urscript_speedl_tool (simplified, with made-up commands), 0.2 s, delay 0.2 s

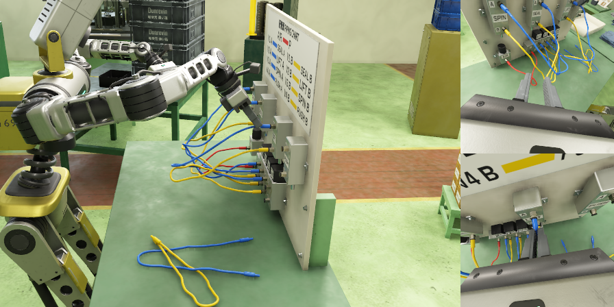R 88 440 1248, 61 79 7, 12 -1 -99, 5. L -166 475 1662, 66 51 -54, -64 1 -77, 25. Base. Camera 758, 1 39 92, 100 -3 0

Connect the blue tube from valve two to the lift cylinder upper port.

right: speedl(in_tool([-0.035, -0.007, -0.024, -0.01, -0.07, -0.02]), a=5)
right: rq_move(255)
left: speedl(in_tool([0.000, 0.000, 0.000, 0.00, 0.00, 0.00]), a=5)
left: rq_move(196)
set_base([0.002, 0.000, 0.00])
